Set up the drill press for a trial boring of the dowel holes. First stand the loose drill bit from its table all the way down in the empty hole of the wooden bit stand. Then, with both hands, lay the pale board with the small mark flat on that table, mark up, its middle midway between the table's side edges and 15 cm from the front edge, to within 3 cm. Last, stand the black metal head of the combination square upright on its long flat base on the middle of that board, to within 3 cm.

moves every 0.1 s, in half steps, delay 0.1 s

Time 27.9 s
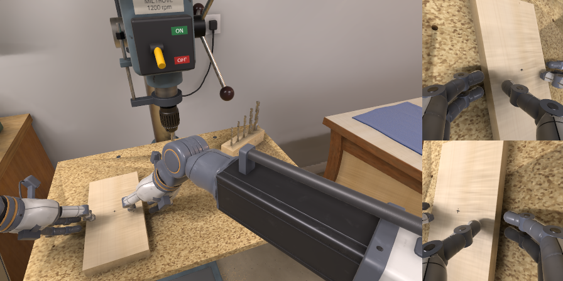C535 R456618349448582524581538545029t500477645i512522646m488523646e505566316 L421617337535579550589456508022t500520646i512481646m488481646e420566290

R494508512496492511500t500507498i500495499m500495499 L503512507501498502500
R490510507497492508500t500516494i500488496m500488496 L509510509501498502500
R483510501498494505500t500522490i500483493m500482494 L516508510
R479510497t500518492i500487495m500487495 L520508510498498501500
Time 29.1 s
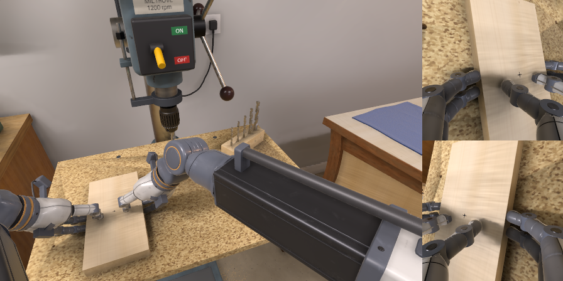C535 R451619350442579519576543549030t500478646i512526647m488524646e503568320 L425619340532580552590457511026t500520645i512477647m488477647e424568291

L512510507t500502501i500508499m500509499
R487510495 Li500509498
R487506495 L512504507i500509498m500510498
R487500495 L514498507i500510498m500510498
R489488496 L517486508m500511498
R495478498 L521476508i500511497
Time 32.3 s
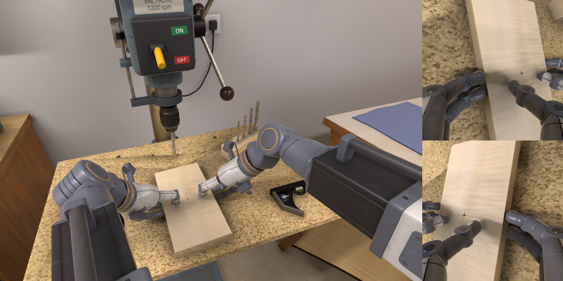C535 R497618359443580520576541551034t500475645i512526647m488526646e543566324 L467617348534580550590456508028t500529646i512483644m488484644e459567295

R550474507537438471500t500489500i500510500m500510500 L465450477502500499500i500492503m500491503
R555476505542426467500t500489500i500511500m500511500 L459448469501500497500i500493502
R563478503541420465500 L452448459501500493500i500496501
R570480502539418466500 L444452451502500490500
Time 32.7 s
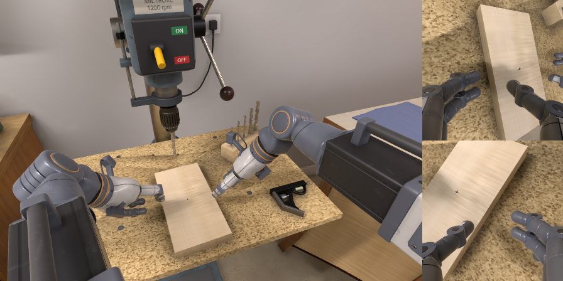C535 R507613360451585518551511585052t500465646i512534647m488534646e547560326 L459608343535579551589455508034t500527646i512476646m488476646e452559291

R573482501537416465500 L438456449503498492500
R574486498534416464500 L439456451503498492500
R573488496532414465500i500501500 L442456452503500492500
R571492495528414465500 L447460454503500492500
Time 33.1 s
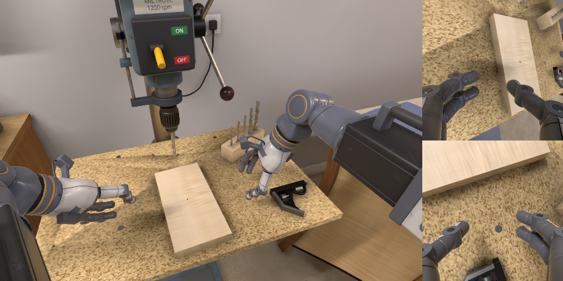C535 R523610360464592516491480598061t500460646i512538647m488539646e554554327 L446598333539576552586450508035t500527646i512475647m488475647e440553282

R563494492525412464500 L460468466501500493500
R556498491521410466500 L474480477500500496500
R549504490517410465500 L488488488
R540508490514410465500
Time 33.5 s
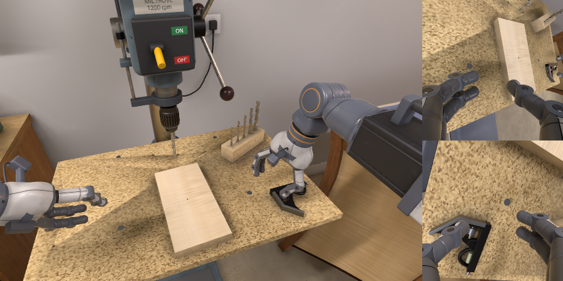C535 R537609359478597514429474566061t500460646i512539647m488539646e558551326 L437592325543573553583445507035t500527646i512475647m488475647e430549276

R528514489511414466500
R518518491506420471500
R511516495502438477500
R505510496501458484500
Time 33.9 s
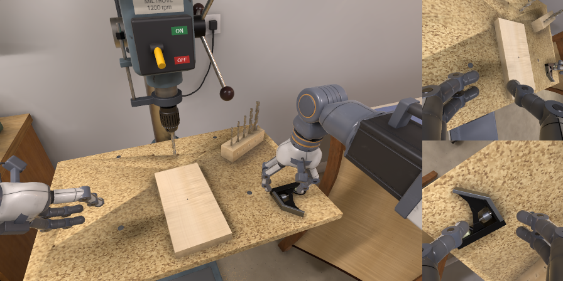C535 R543612357493599512401492509061t500460646i512539647m488539646e556553326 L437591325543573553583445507035t500527646i512475647m488475647e430549276

R503504496500480491500
R502500499501494497500
R502498499
hold
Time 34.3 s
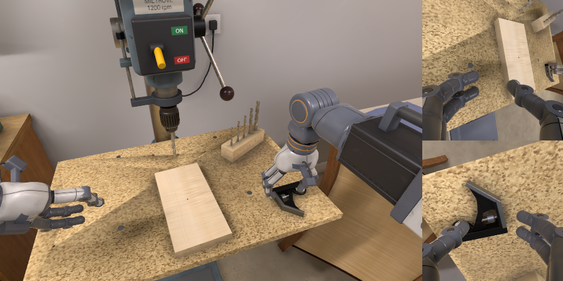C535 R544614357499599512401500489061t500460646i512539647m488539646e554554326 L437591325543573553583445507035t500527646i512475647m488475647e430549276

R502500499
R502508499500502500500
R504516498
R504526500500502500500
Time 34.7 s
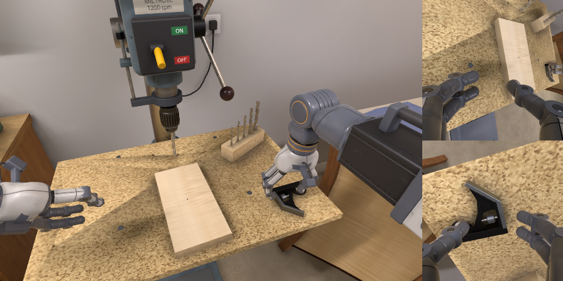C535 R544615357499599512401500489061t500460646i512539647m488539646e554555326 L437591325543573553583445507035t500527646i512475647m488475647e430549276

R504534500500502500500
R502530499500502500500
R502524499t500504500i500496500m500496500
R502514499t500505500i500495500m500495500
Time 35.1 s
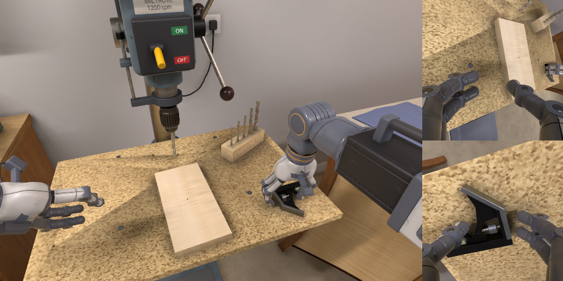C535 R545621357499599512400500491061t500460646i512539647m488539646e554560326 L437591325543573553583445507035t500527646i512475647m488475647e430549276

R504510498
Rt500505500i500495501m500495501
Rt500505500m500495501
Rt500505500m500495500
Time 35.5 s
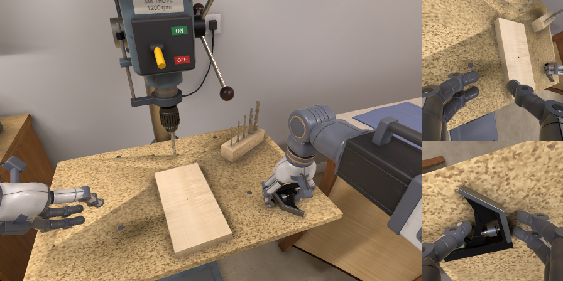C535 R545622357498599512400499491056t500464646i512538646m488534646e555561326 L437591325543573553583445507035t500527646i512475647m488475647e430549276

Rt500506500m500494500 L500498500
Rm500494499
Rt500506499i500499500m500499499
Rt500507499i500495500m500495499
Rt500519494i500485498m500486496
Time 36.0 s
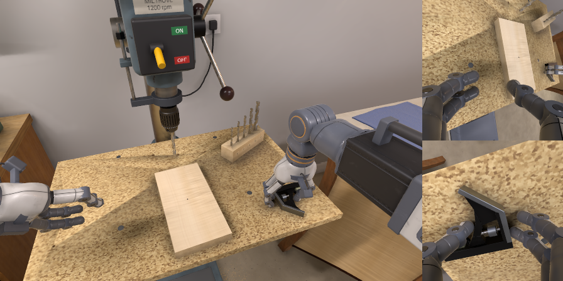C535 R545622357498599512400499491051t500467646i512539646m488530647e555561326 L437591325543573553583445507035t500527646i512475647m488475647e430549276

Rt500529490i500475496m500477493
Rt500531488i500473495m500474492
Rt500529489m500469490
Rt500529489i500487498m500467489
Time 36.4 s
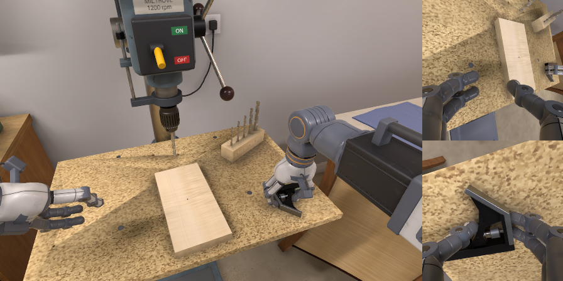C535 R545623357498599512400499491039t500473644i512527644m488530647e555561326 L437591325543573553583445507035t500527646i512475647m488475647e430549276

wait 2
R502504499
R502500499
R502494499
R502484499
R499474498
R499468498
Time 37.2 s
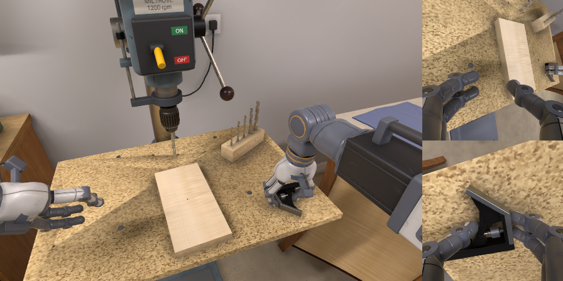C535 R545622357499599512400500491039t500473644i512528645m488531647e555560326 L437591325543573553583445507035t500527646i512475647m488475647e430549276

R502468499
R502476499
R501486497
hold
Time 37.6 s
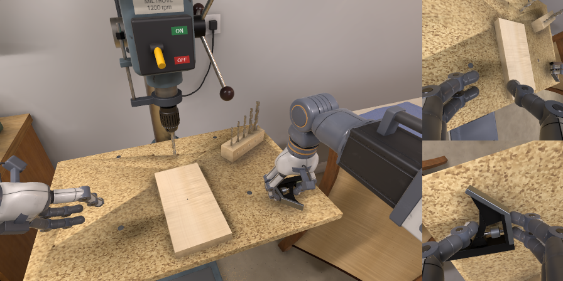C535 R545616357499599512400500491039t500473644i512528645m488531647e554556326 L437591325543573553583445507035t500527646i512475647m488475647e430549276

R502496499
hold
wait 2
R493486499500504509500
R482474500496510520500
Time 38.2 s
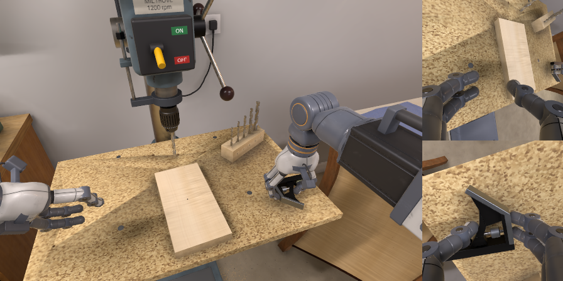C535 R545616357499599512400500491039t500473644i512528645m488531647e554555326 L437591325543573553583445507035t500527646i512475647m488475647e430549276

R470456501491518533500
R453444503488524545500
R438434505485530552500
R427432506482534555500
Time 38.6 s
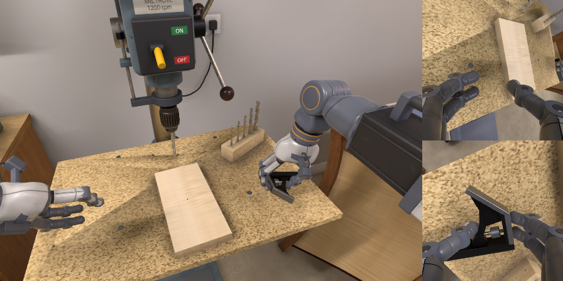C535 R538608357478597508403477504039t500473644i512528645m488531647e559550328 L437591325543573553583445507035t500527646i512475647m488475647e430549276

R421434506479536554500
R418438504476536553500t500528489i500486497m500466488
R416446504471538551500
R418456505468538550500
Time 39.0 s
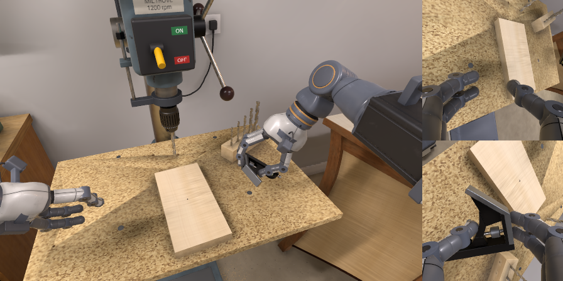C535 R520594359444583505423446533039t500473644i512527645m488530647e561546332 L437591325543573553583445507035t500527646i512475647m488475647e430549276

R423468505468538549500
R429480505467540547500
R437494503461540545500
R445504502461538543500
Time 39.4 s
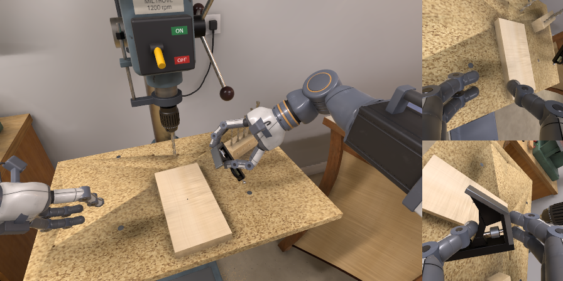C535 R503587361420560508458436564039t500473645i512527646m488530647e559552332 L437591325543573553583445507035t500527646i512475647m488475647e430549276

R454516502461538543500
R462524500458538542500
R471534498455538541500
R477540498454538539500
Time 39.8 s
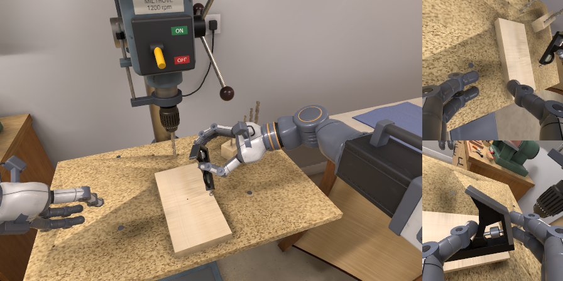C535 R492590362409536518498452588039t500473644i512527646m488530647e556565327 L437591325543573553583445507035t500527646i512475647m488475647e430549276

R483544497455536537500
R490544498455534537500
R495542498458530533500
R496538497464526526500
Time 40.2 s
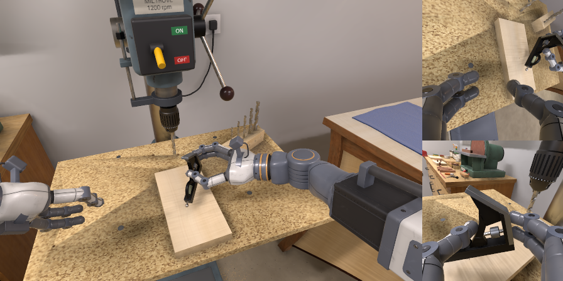C535 R488599362408518533531487594039t500473644i512527646m488530647e554581319 L436591325543573553583445507035t500527646i512475647m488475647e430549276

R499528498475518518500
R501516497485510511500
R501506497
R501500497498502501500
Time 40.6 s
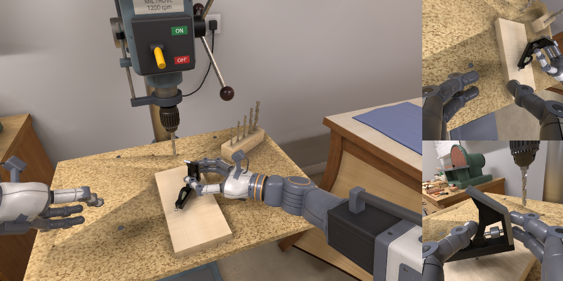C535 R487605363411512543544511589039t500473644i512527646m488530647e552589315 L436591325543573553583445507035t500527646i512475647m488475647e430549276

hold
hold
R502498499
R500502500
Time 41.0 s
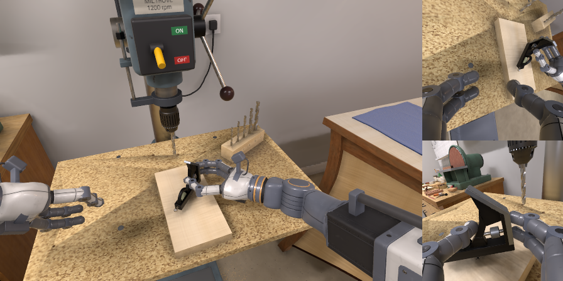C535 R487606362411512544545512588039t500473644i512527646m488530647e552590314 L436591325543573553583445507035t500527646i512475647m488475647e430549276

R500510500
R499514498
R501512497500498500500
R502508499
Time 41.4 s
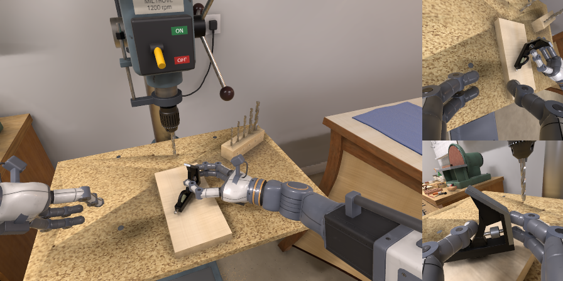C535 R487609363411512544545512588039t500473644i512527646m488530647e551592315 L436591325543573553583445507035t500527646i512475647m488475647e430549276

R502504499
R500502500
hold
R501500497502500499500
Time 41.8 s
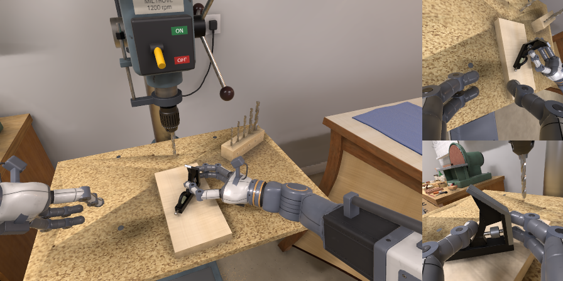C535 R487610363411512543544512589039t500473644i512528646m488530647e551593315 L437591325543573553583445507035t500527646i512475647m488475647e430549276

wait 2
Rt500521493i500489497m500474492
R500496500t500507498i500496499m500491498
Rt500499500i500501500m500501500
Rt500498500i500502500m500502500
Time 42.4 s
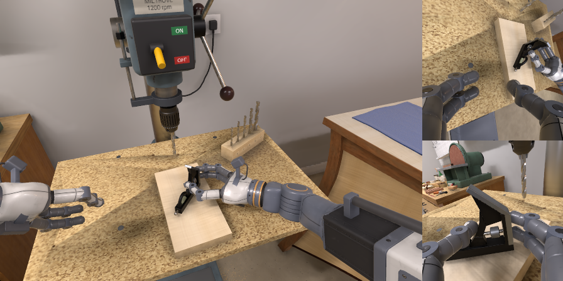C535 R487610363411512543544512589040t500472645i512528646m488530647e551593315 L437591325543573553583445507035t500527646i512475647m488475647e430549276

R501498497t500497500i500503500m500503500
Rt500496500i500504500m500504500
Rt500493500i500506500m500505499
R502496499t500494501m500503500
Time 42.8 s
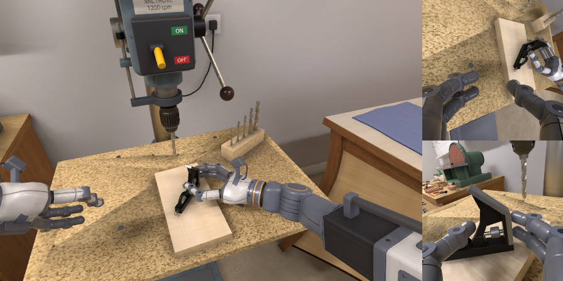C535 R487610363411512543544512589046t500469645i512531646m488534647e551593315 L437591325543573553583445507035t500527646i512475647m488475647e430549276

R507496497
R513494494
R522492490i500501501
R532488489m500499500
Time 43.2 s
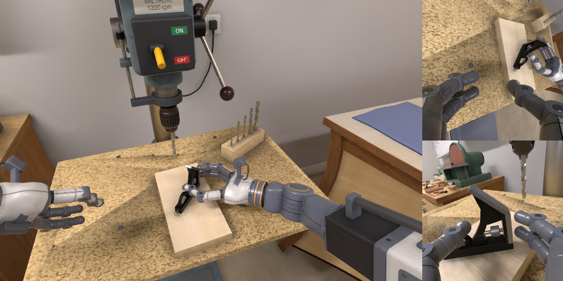C535 R488609362411512543544511589056t500463645i512535646m488537647e552593315 L437591325543573553583445507035t500527646i512475647m488475647e430549276

R540476496
R542460504499500498500
R542446518496500491500
R540438528491500482500
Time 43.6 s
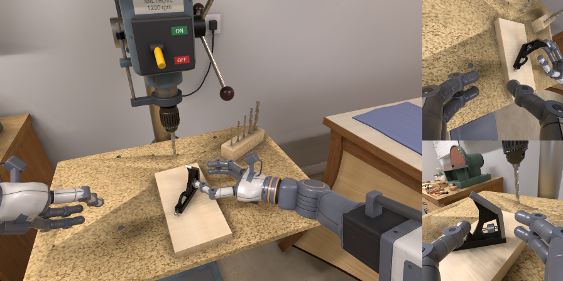C535 R496605362411513543545511589056t500463646i512536647m488536647e559588313 L437591325543573553583445507035t500527646i512475647m488475647e430549276

R534432539486500471500
R530430545483500464500
R528432549481500460500
R527438547482500462500
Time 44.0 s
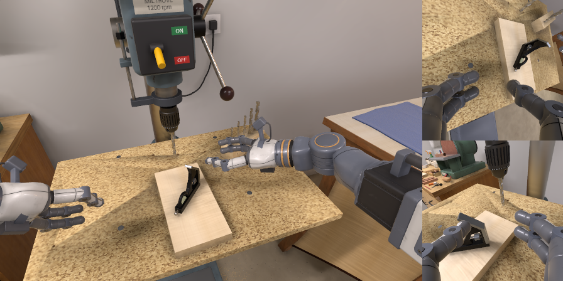C535 R503592369415534541546511588056t500463646i512536647m488536647e562568321 L437591325543573553583445507035t500527646i512475647m488475647e430549276

R522452536485502469500
R515468522491502480500
R506482508496500491500
hold
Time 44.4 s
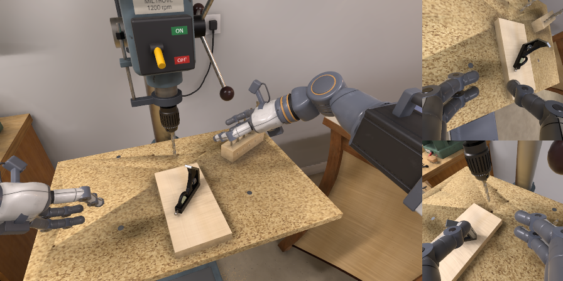C535 R508582377425556536549510586056t500463646i512536647m488536647e560550331 L437591325543573553583445507035t500527646i512475647m488475647e430549276

R502498499
hold
hold
hold
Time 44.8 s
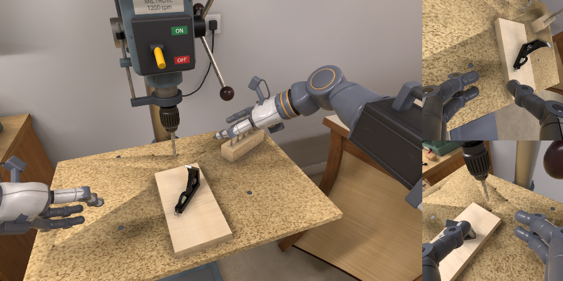C535 R508582378426557536549510587056t500463646i512536647m488536647e560549332 L437591325543573553583445507035t500527646i512475647m488475647e430549276

hold
hold
hold
hold
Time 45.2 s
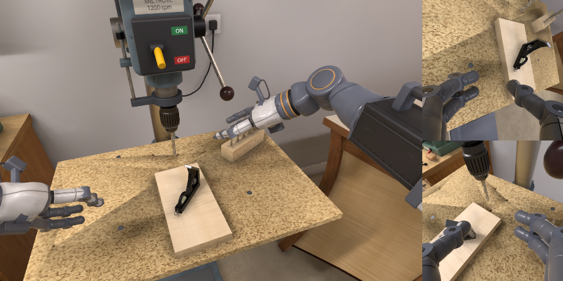C535 R508582378426557536549510587056t500463646i512536647m488536647e560549332 L437591325543573553583445507035t500527646i512475647m488475647e430549276

done
